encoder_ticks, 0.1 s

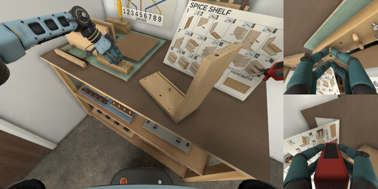R joints 146 108 -95 133 -87 100 66, 364 -402 217, 64 0 -76, -59 64 -49, 29, tips 19 -22 129, 19 24 130, -19 26 130, -19 -25 130. L joints 108 29 -116 60 -40 65 31, 625 116 68, 12 -53 -84, 98 22 0, 3, tips 18 8 131, 19 -11 131, -19 -6 130, -19 6 130. Torso joints 522. Base. Head 0 52. Camera 128 -1 415, 62 0 -79, 0 -100 0
3707,3273,965,3563,1061,3189,2798,29,19,-22,129,19,24,130,-19,26,130,-19,-25,130,3276,2375,731,2729,1594,2783,2403,3,18,8,131,19,-11,131,-19,-6,130,-19,6,130,522,0,0,2048,2048,2639

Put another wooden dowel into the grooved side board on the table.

3707,3272,966,3562,1062,3190,2799,14,18,14,109,20,-28,87,-18,-28,86,-18,28,87,3275,2375,731,2729,1594,2781,2401,0,18,1,128,19,1,127,-19,1,127,-19,-1,127,522,0,0,2048,2047,2639
